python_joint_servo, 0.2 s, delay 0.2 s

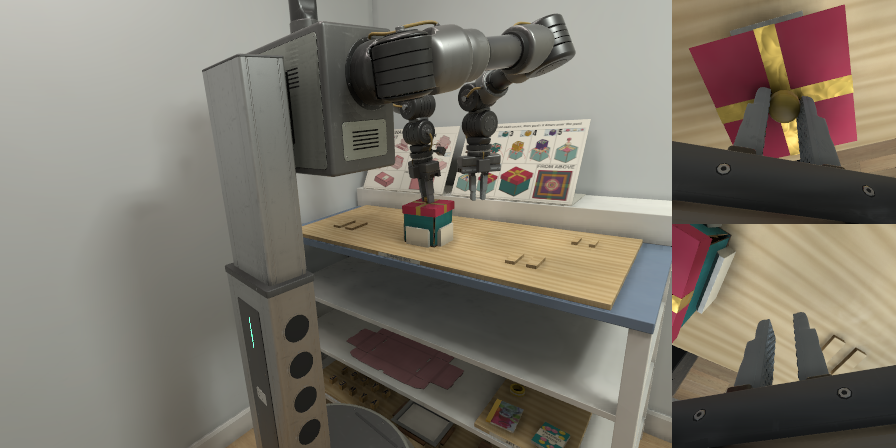R joints 98 15 -113 93 -68 6 116, 533 -130 167, 0 0 -100, 79 -62 0, 18. L joints 94 2 -109 101 -70 -7 -12, 476 9 156, 13 -5 -99, -35 -94 0, 24. Torso joints 812. Base. Camera -465 -725 416, 59 76 -27, 78 -62 -8
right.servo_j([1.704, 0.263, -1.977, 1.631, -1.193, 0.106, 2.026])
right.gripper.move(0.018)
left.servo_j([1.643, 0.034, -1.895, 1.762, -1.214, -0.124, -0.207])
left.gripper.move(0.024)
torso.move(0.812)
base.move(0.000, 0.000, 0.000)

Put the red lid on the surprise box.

left.servo_j([1.613, 0.029, -1.911, 1.742, -1.201, -0.140, -0.224])
left.gripper.move(0.011)
